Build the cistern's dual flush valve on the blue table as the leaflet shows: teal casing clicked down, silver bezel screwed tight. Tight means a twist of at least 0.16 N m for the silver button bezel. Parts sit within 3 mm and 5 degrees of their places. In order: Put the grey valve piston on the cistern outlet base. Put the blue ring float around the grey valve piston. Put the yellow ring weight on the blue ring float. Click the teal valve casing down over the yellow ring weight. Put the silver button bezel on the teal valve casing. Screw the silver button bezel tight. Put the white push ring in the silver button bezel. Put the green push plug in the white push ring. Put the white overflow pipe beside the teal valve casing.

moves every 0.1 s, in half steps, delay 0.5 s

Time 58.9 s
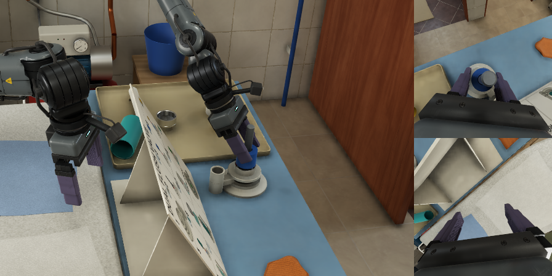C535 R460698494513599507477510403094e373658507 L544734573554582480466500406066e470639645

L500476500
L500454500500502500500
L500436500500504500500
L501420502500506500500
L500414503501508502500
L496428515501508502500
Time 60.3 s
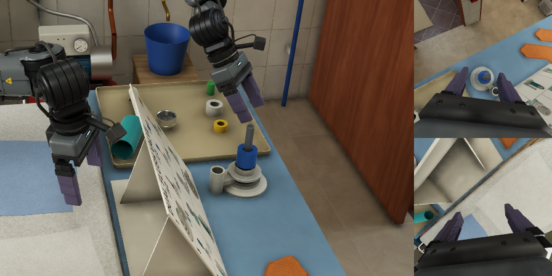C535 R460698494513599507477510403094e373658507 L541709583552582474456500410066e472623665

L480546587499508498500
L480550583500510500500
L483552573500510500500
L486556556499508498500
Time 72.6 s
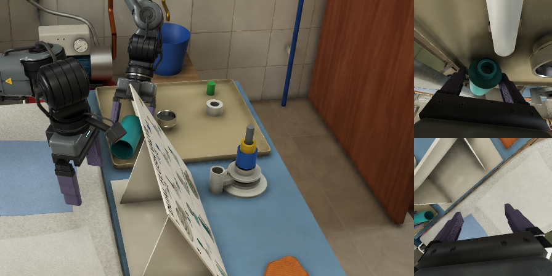C535 R460698494513599507477510403094e373658506 L470749606490579439599500485074e434639675

L500502500500500500500
hold
hold
hold
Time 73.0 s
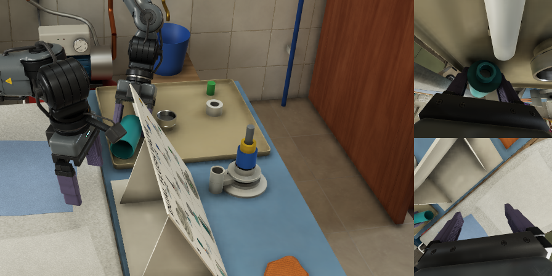C535 R460698494513599507477510403094e373658507 L470750606491579439599500485062e434639675

hold
L500492500499500498500
L500478500499502496500
L503458500501504492500
L504442502501506484500
L504432502503510476500
L504426502505514472500e475448544
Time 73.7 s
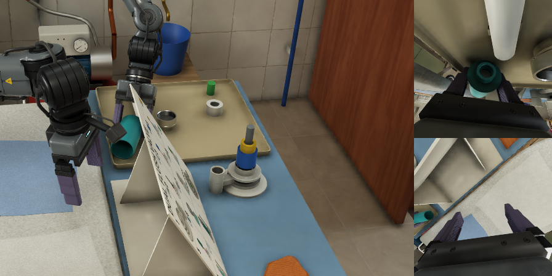C535 R460698494513599507477510403094e373659507 L470749606491579439599500485062e434639675

L506424501505514469500e478446542
L503424500507516468500e481444540
L503422500509516467500e484442536
L506424501509516467500
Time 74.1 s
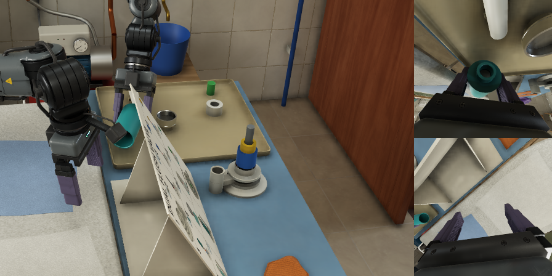C535 R460698494513599508477510403094e373659507 L471737607497581441597488480062e431631684

L509428499510516469500
L515432494511516470500
L528442488513516469500
L541456481513516469500
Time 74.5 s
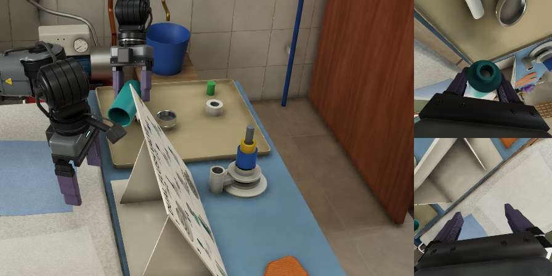C535 R460698494513599507477510403094e373658507 L472720607510584446589468467062e426618692

L555468474514516471500
L563474468515516472500
L569478466517516471500
L569480466518516470500
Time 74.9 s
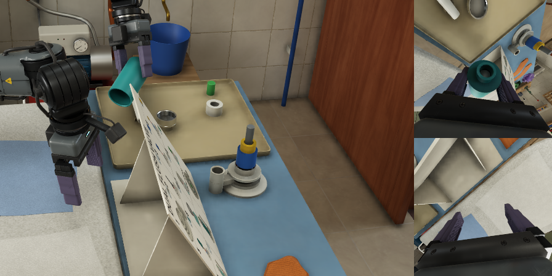C535 R460698494513599508477510403094e373658507 L475706606524584452574452453062e425609697

L569480466519516472500
L568478465520516473500
L569476466522514475500
L566478466522514475500
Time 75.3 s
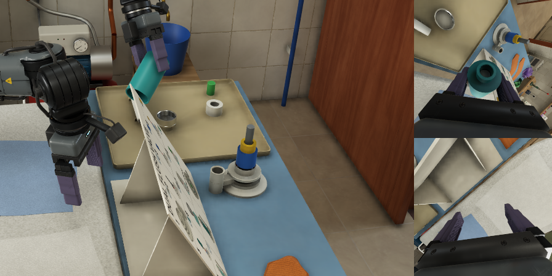C535 R460698494513599507477510403094e373658507 L489699599537583458555444438062e433613694

L568478465522514475500
L568478465523514477500
L569478466523514477500
L567478467524514476500
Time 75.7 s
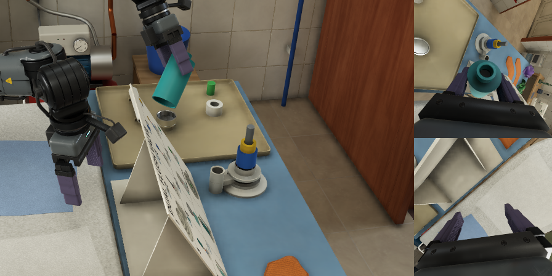C535 R460698494513599507477510403094e373658507 L506694591550580467534447422062e444619688

L567478467526514477500
L569478466527512479500
L566478466528512480500
L560484468528512480500
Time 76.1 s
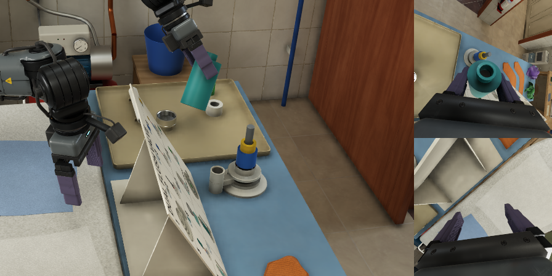C535 R460698494513599507477510403094e373658507 L520690585560576474518456412062e453626679

L550498474528510480500
L541514481526510482500
L525530490522508487500
L512536499518506490500
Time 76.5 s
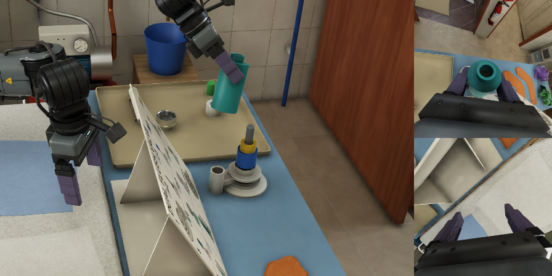C535 R460698494513599507477510403094e373658507 L536685576570569484501477403062e462630669

L503530500510504493500
L500520500505502497500
L500510500
hold
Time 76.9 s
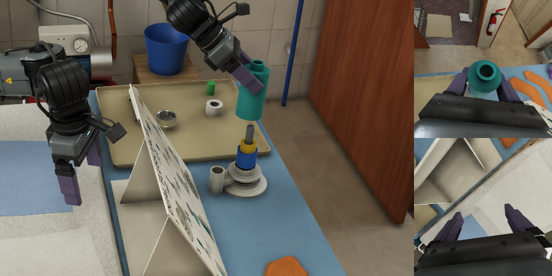C535 R460698494513599507477510403094e373658507 L544688573577564491494494400062e472628660

L500500500
hold
hold
L500508500
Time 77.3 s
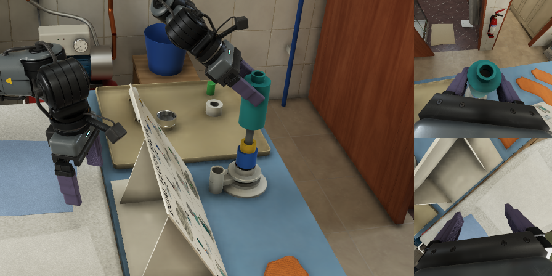C535 R460698494513599507477510403094e373658507 L544693573579562493492500400062e474628657

L500518500502500499500
L499532498
L500544497
L502554499
L500558500
L498560501
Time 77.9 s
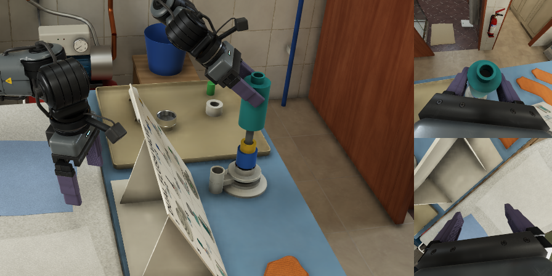C535 R460698494513599507477510403094e373658507 L544695573579561494492500400062e474629656

L498558501
L500554500
L500546500
L500530500
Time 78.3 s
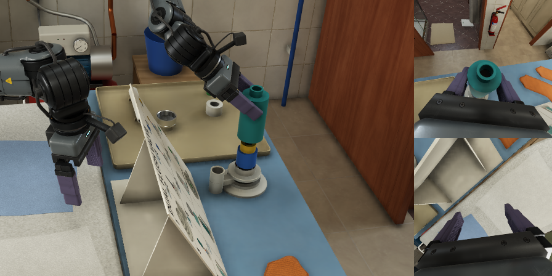C535 R460698494513599507477510403094e373658507 L545705573579561494492501400062e474633652

L498516501
hold
L500502500
hold
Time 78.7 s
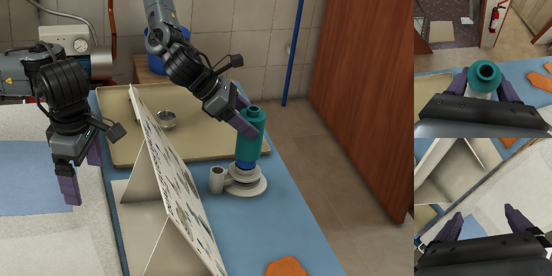C535 R460698494513599507477510403094e373658507 L545718573579561494492500400062e472637646

hold
hold
L500502500
L500506500
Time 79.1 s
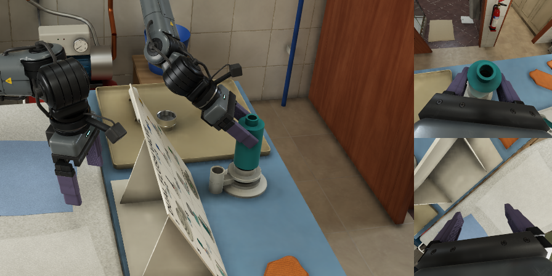C535 R460698494513599507477510403094e373658507 L544721573579561494492501400062e471638645

L498508501
L498508501
L500508500
L500508500
L500508500
L500508500
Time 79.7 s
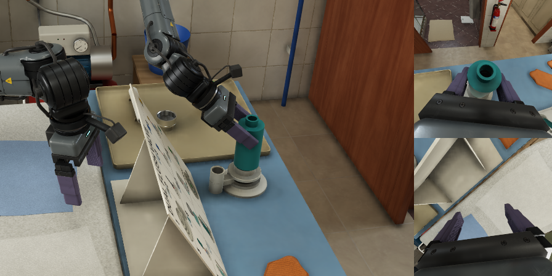C535 R460698494513599507477510403094e373658507 L545721573579561494491501400062e471639645

L500508500
L500506500
L500504500
hold
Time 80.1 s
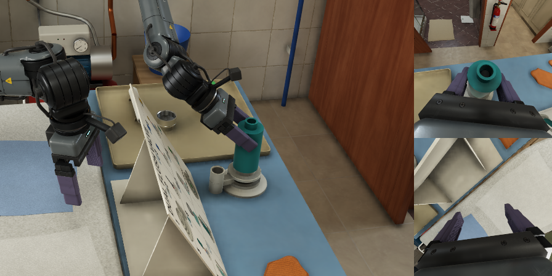C535 R460698494513599507477510403094e373658507 L544724573579561494492501400062e471639644

hold
hold
L498504501
L497510502
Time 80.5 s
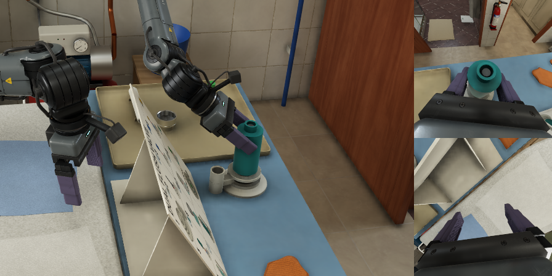C535 R460698494513599507477510403094e373658507 L544725573579561494492501400062e471640643

L496512505
L495516506
L491520509
L490524510
L490524510
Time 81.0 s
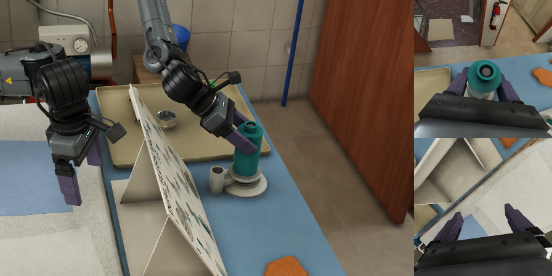C535 R460698494513599507477510403094e373658507 L544726573579561494492500400062e470640643

L490524510
hold
hold
hold
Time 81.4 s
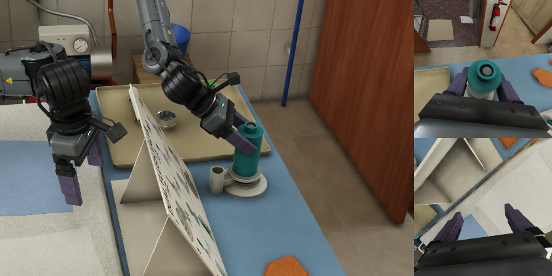C535 R461698494513599507477510403094e373658507 L544726573580560493492499400061e470641642

hold
L497512510
L497508507
L500504503
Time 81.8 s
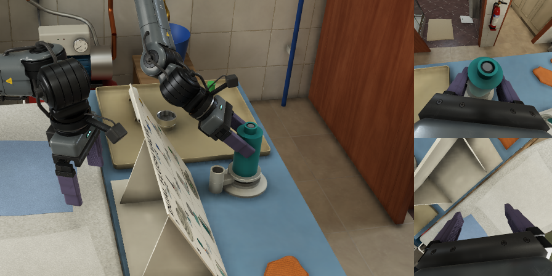C535 R461698494513599507477510403094e373658507 L543727573579560493491500400060e470641642

L500500500
L500496500
L501492502
L503490500
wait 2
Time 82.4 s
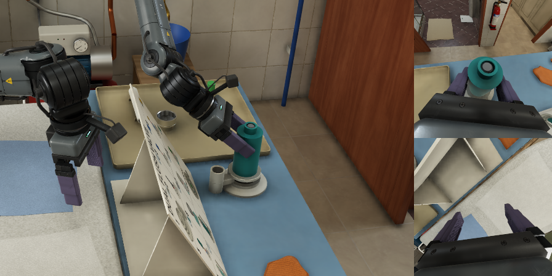C535 R460698494513599507477510403094e373658507 L543727573579561493491500400060e470641642

hold
L500500500
L500504500
hold
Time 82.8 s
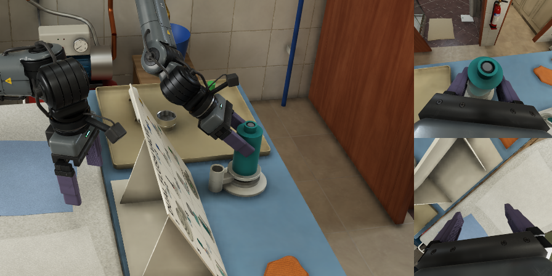C535 R460698494513599507477510403094e373658507 L543726573579561494491501400060e470641643

L500502500500500500521
hold
L500500500
hold
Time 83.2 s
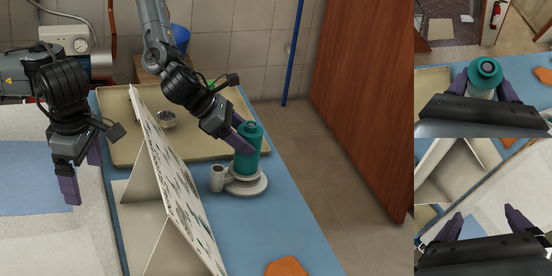C535 R460698494513599507477510403094e373658507 L543727573579561494492501400060e470641642

hold
hold
hold
hold
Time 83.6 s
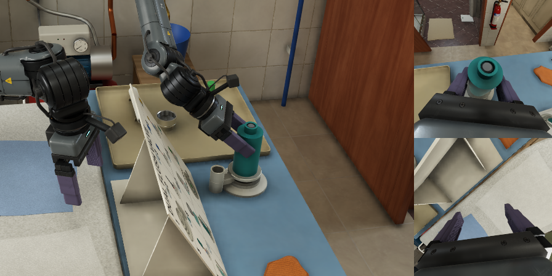C535 R460698494513599507477510403094e373658507 L544727573579561494492500400074e470641642

L500490500498498501500
L500476500495496503500
L500460500489490508500
L498446501481482511500
L498434501471474518500e483496541
L494430502466466524500
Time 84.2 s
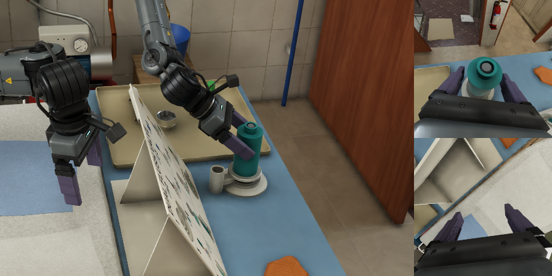C535 R460698494513599507477510403094e373658507 L543727573579561494492500400081e470641642

L488440511464460525500
L479460519464458525500
L467488533464456525500
L458510544467454526500
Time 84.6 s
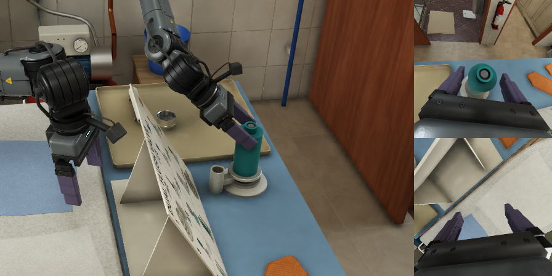C535 R460698494513599507477510403094e373658507 L543717573575566494502489401081e469639650

L452526553470452526500e401550491
L450534557471450525495e397548482
L448538558473450524500e400542472
L449536560477448523500e404536460
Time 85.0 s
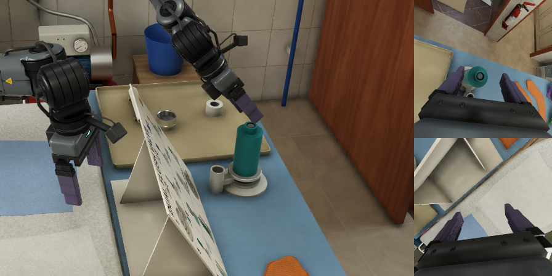C535 R460698494513599508477510403094e373658507 L539706576563578495536465413081e456645655

L448536558480448524500e411530450
L445536558480446524500
L446536559483444524500
L445536558486444525500
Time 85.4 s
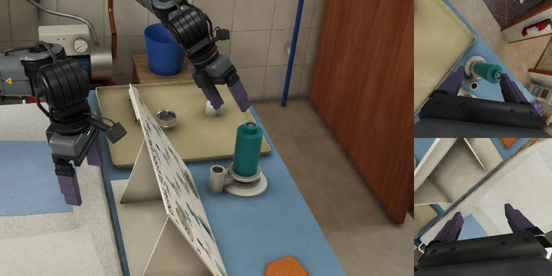C535 R460698494513599508477510403094e373658507 L528712588548587496570458443081e434655651

L447536557487444524500
L447536557490444524500
L447534557494444523500
L449534556496444522500
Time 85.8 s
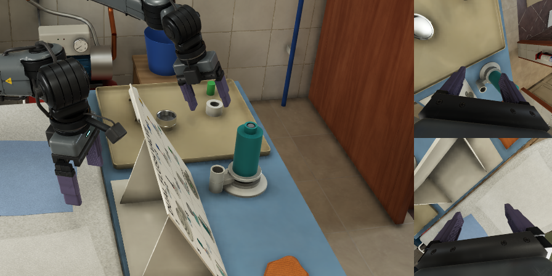C535 R460698494513599507477510403094e373658507 L516720601533594497593467483076e415661638

L452536550497448519500
L462534539499458516500
L475530530501470512500
L485524520501480509500
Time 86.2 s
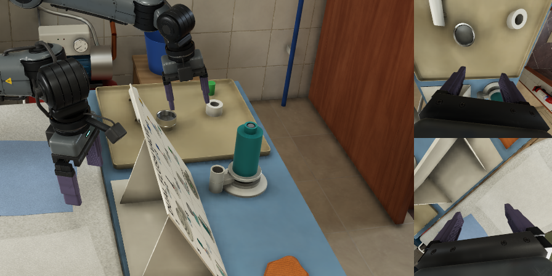C535 R460698494513599507477510403094e373658507 L504728614516599498595485527076e406662625

L493514507
L498506501
hold
L500500500500500500500
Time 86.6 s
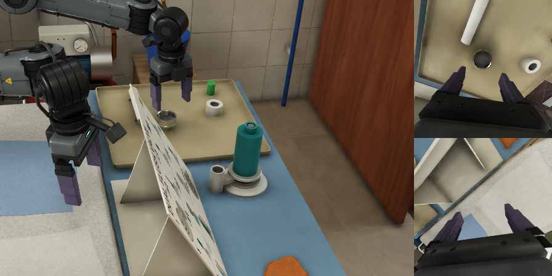C535 R460698494513599507477510403094e373658507 L494736623503600499580498559076e405662620

hold
hold
L500510500
L500522500
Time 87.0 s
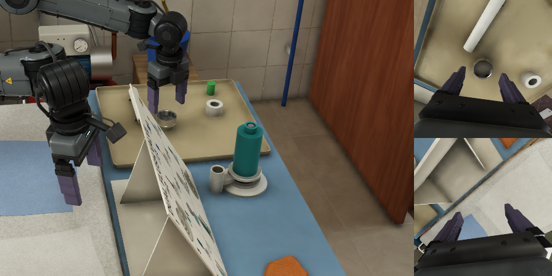C535 R460698494513599507477510403094e373658507 L492739625500600500577500564076e405662620

L500536500
L500546500500500500460
L500538500500500500460
L500526500500500500460
hold
